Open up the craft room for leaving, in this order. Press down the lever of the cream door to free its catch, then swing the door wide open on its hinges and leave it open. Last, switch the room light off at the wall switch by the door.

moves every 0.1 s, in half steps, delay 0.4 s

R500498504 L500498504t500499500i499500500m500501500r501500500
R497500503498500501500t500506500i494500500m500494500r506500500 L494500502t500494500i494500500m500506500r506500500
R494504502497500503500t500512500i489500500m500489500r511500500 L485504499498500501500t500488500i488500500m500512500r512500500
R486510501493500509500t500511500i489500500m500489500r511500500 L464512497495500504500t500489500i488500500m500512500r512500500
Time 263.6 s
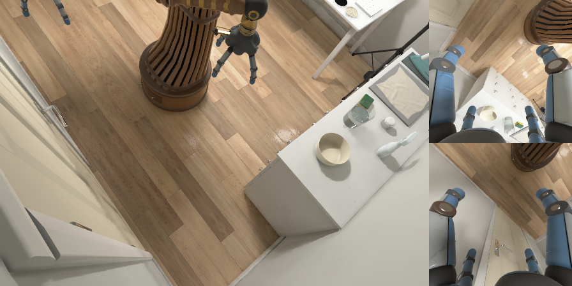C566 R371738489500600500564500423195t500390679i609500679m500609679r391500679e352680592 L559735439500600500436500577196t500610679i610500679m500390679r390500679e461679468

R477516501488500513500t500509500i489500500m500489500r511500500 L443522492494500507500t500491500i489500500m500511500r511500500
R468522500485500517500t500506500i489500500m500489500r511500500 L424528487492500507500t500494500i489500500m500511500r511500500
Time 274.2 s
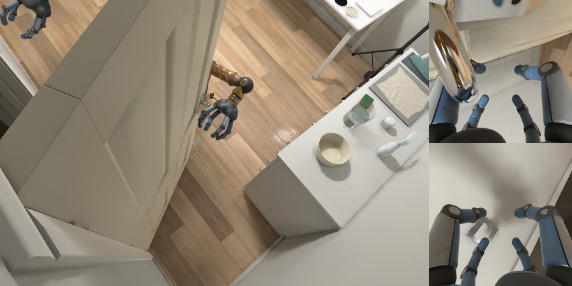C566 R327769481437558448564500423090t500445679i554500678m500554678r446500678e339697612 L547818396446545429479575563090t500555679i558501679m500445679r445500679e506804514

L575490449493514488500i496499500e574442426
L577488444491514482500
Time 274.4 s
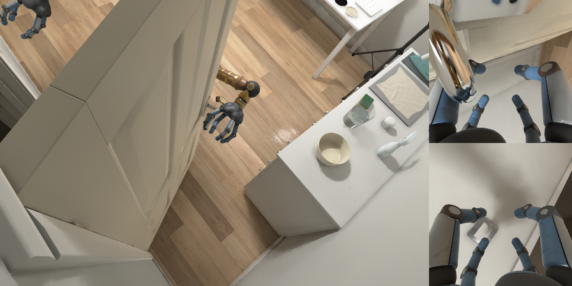C566 R327769480437558448564500423090t500445679i554500678m500554678r446500678e339697611 L554818392443545431483576563090t500555679i557501679m500445679r445500679e510801505

L574488441490514480500
L570488443488514481500i497500500
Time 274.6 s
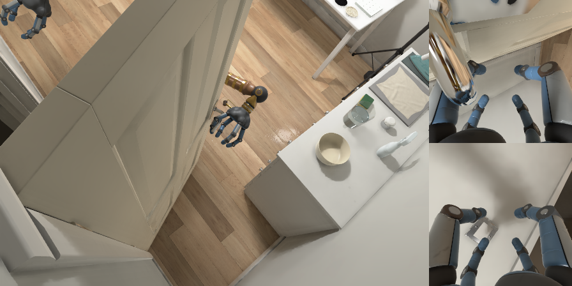C566 R327769480437558448564500423090t500445679i554500678m500554678r446500678e339697611 L561818387441545434488577563090t500555679i556500679m500445679r445500679e517796497

L561488446486512482500
L552488452488510481500
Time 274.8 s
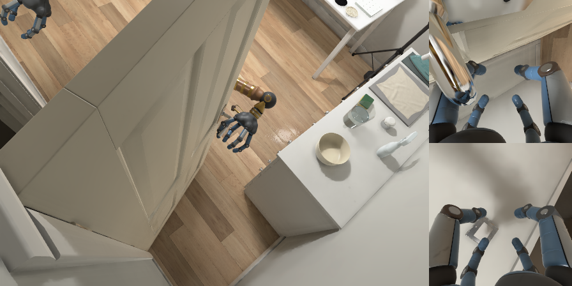C566 R327769480437558448564500423090t500445679i554500678m500554678r446500678e339697612 L569817381439546436496579561090t500555679i555500679m500445679r445500679e526789489

R496498501 L545488455489508483500i501501500
R490498497 L537486458488508485500i502501500
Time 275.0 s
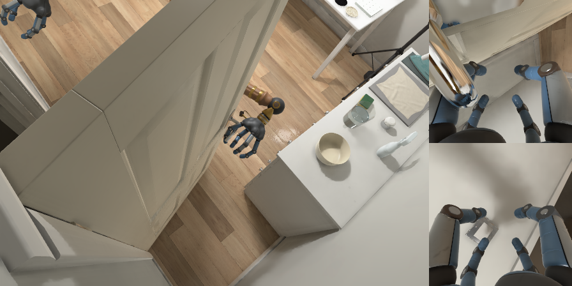C566 R327769480437558448564500423090t500445679i554500678m500554678r446500678e339697612 L578816374438548438506582558090t500555679i553499679m500445679r445500679e536782482

R484500491 L531488464490506487500i503500500
R479500485 L527490470493504488500i502500500
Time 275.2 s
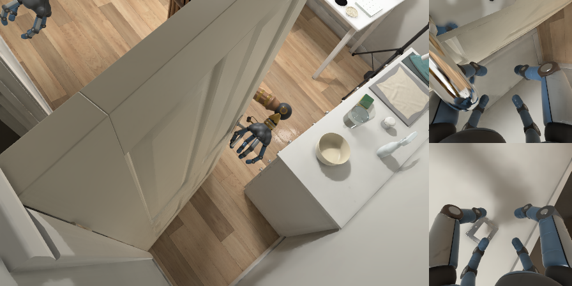C566 R327769480437558448564500423090t500445679i554500678m500554678r446500678e339697612 L584815368438549439514584553090t500555679i552499679m500445679r445500679e546775478

R477498485 L517494478495502491500
R483498489 L510494487496502495500
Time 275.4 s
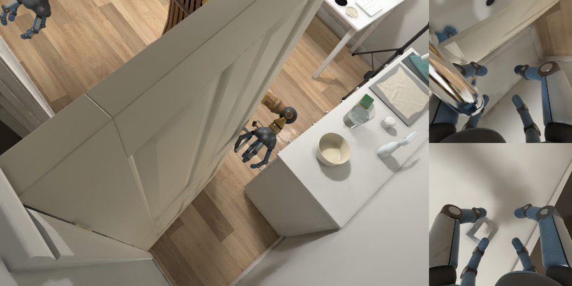C566 R327769480437558448564500423090t500445679i554500678m500554678r446500678e339697612 L589814363438550439521585548090t500555679i552500679m500445679r445500679e555768476

R490498495 L504494494
R496498501498500501500
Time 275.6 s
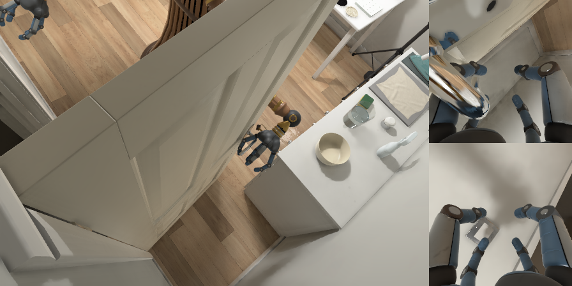C566 R325769478437558448564500423090t500445679i554500678m500554678r446500678e339698611 L593813359438551440526585545090t500555679i554500679m500445679r445500679e562762474

hold
hold
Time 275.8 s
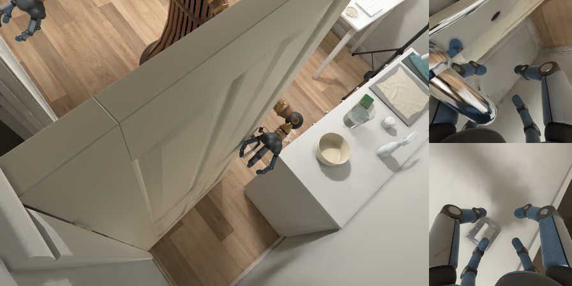C566 R322769476437558448564501423090t500445679i554500678m500554678r446500678e340698610 L595813356439551439529586543090t500555679i553500679m500445679r445500679e567757474

hold
hold
